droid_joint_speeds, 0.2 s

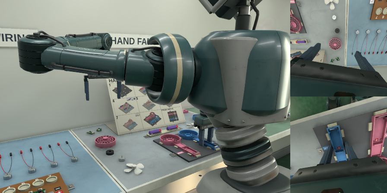R joints 88 31 -117 125 -109 68 -96, 305 -96 20, 0 1 -100, -25 97 0, 40. L joints 112 74 -100 117 100 -97 43, 380 330 233, 1 0 -100, 1 100 0, 110. Torso joints 389. Base. Camera -486 440 417, 93 -30 -21, -31 -95 1

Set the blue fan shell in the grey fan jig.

[0.16, 0.05, 0.12, 0.13, 0.20, 0.11, -0.01, 0.63, 0.00, 0.00, 0.00, 0.00, 0.00, 0.00, 0.00, 0.00, 0.000, 0.000, 0.000, 0.00]
